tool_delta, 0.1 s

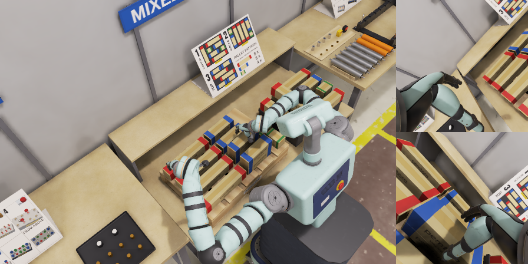R 101 1439 1042, 0 100 0, -69 0 72, 74, tips 12 -4 105, 18 82 105, 4 83 105. L -182 1179 685, 0 100 0, 67 0 -74, 81, tips 13 10 103, 18 -89 104, 3 -90 105. Base. Camera 1674, -7 80 60, 100 9 0

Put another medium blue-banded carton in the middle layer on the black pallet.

R500500517500500500500i500501500m500500500 L500500500500500500500
